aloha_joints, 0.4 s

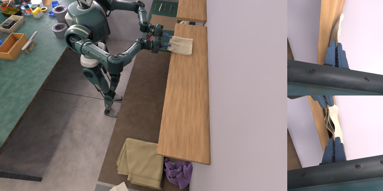R joints 93 32 -107 109 -2 -61 16, 604 -44 1168, 95 27 -14, 14 1 99, 3. L joints 71 31 -80 109 -3 -64 -8, 604 43 1170, 96 -22 -15, 15 -1 99, 4. Torso joints 494. Base. Camera 580 -946 1929, -9 52 -85, 98 17 0
[1.234, 0.548, -1.398, 1.905, -0.061, -1.118, -0.144, 0.03, 1.630, 0.555, -1.876, 1.909, -0.035, -1.063, 0.271, 0.03, 0.494, 0.000, 0.000, 0.000]

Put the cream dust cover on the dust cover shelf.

[1.186, 0.559, -1.414, 1.944, -0.176, -1.136, -0.107, 0.04, 1.584, 0.566, -1.884, 1.949, -0.141, -1.119, 0.303, 0.04, 0.494, 0.000, 0.000, 0.000]
